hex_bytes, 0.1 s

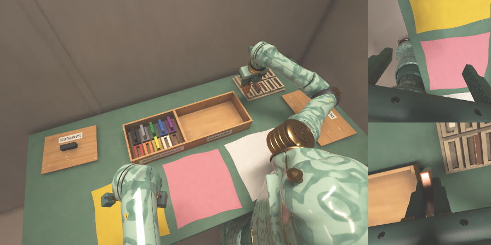R 254 722 675, -8 97 24, 94 -1 33, 12. L -108 614 120, 0 100 0, 9 0 100, 110. Base. Camera 870, -3 84 54, 100 4 0

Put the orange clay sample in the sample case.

7C06D57EE800800800EB6800800800800800800000800800800
